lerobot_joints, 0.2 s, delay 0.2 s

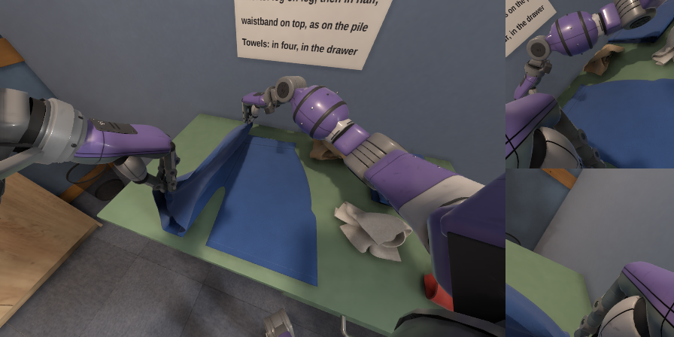R joints 80 39 -33 71 64 -51 -16, 703 -269 875, 26 12 -96, 88 38 29, 0, tips 16 39 125, 22 52 126, 5 50 126, -12 47 122. L joints 90 32 -39 129 79 -95 11, 397 25 1003, 0 0 -100, -35 94 0, 0, tips 12 -41 125, 23 -50 126, 1 -50 126, -12 -47 122. Torso joints 368. Base. Head -26 49. Camera 174 -35 1245, 59 -29 -75, -44 -90 0
{"right_j1.pos": 80.1, "right_j2.pos": 39.3, "right_j3.pos": -32.9, "right_j4.pos": 70.9, "right_j5.pos": 64.2, "right_j6.pos": -50.6, "right_j7.pos": -15.8, "right_grip.pos": 0, "right_thumb_x.pos": 15.7, "right_thumb_y.pos": 39.0, "right_thumb_z.pos": 124.8, "right_index_x.pos": 22.2, "right_index_y.pos": 51.7, "right_index_z.pos": 126.1, "right_middle_x.pos": 5.0, "right_middle_y.pos": 49.7, "right_middle_z.pos": 126.5, "right_ring_x.pos": -12.5, "right_ring_y.pos": 47.2, "right_ring_z.pos": 122.0, "left_j1.pos": 89.9, "left_j2.pos": 31.8, "left_j3.pos": -39.0, "left_j4.pos": 128.9, "left_j5.pos": 78.8, "left_j6.pos": -95.3, "left_j7.pos": 11.3, "left_grip.pos": 0, "left_thumb_x.pos": 12.3, "left_thumb_y.pos": -40.9, "left_thumb_z.pos": 124.8, "left_index_x.pos": 22.6, "left_index_y.pos": -49.9, "left_index_z.pos": 125.6, "left_middle_x.pos": 1.3, "left_middle_y.pos": -50.5, "left_middle_z.pos": 126.1, "left_ring_x.pos": -12.4, "left_ring_y.pos": -46.6, "left_ring_z.pos": 121.9, "t1.pos": 368.2, "forward.pos": 0.0, "left.pos": 0.0, "turn_left.pos": 0.0, "pan.pos": -25.8, "tilt.pos": 48.7}

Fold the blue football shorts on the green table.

{"right_j1.pos": 80.4, "right_j2.pos": 38.9, "right_j3.pos": -33.0, "right_j4.pos": 70.2, "right_j5.pos": 64.1, "right_j6.pos": -50.5, "right_j7.pos": -16.2, "right_grip.pos": 0, "right_thumb_x.pos": 19.1, "right_thumb_y.pos": 74.6, "right_thumb_z.pos": 106.0, "right_index_x.pos": 18.4, "right_index_y.pos": 28.7, "right_index_z.pos": 115.1, "right_middle_x.pos": 4.9, "right_middle_y.pos": 37.4, "right_middle_z.pos": 119.8, "right_ring_x.pos": -12.5, "right_ring_y.pos": 47.5, "right_ring_z.pos": 122.0, "left_j1.pos": 89.7, "left_j2.pos": 32.0, "left_j3.pos": -38.9, "left_j4.pos": 128.6, "left_j5.pos": 78.9, "left_j6.pos": -95.2, "left_j7.pos": 10.8, "left_grip.pos": 0, "left_thumb_x.pos": 19.3, "left_thumb_y.pos": -76.7, "left_thumb_z.pos": 106.0, "left_index_x.pos": 17.8, "left_index_y.pos": -27.3, "left_index_z.pos": 114.0, "left_middle_x.pos": 4.7, "left_middle_y.pos": -39.2, "left_middle_z.pos": 120.0, "left_ring_x.pos": -12.4, "left_ring_y.pos": -47.4, "left_ring_z.pos": 121.9, "t1.pos": 368.2, "forward.pos": -60.9, "left.pos": -60.1, "turn_left.pos": 0.0, "pan.pos": -25.8, "tilt.pos": 48.7}
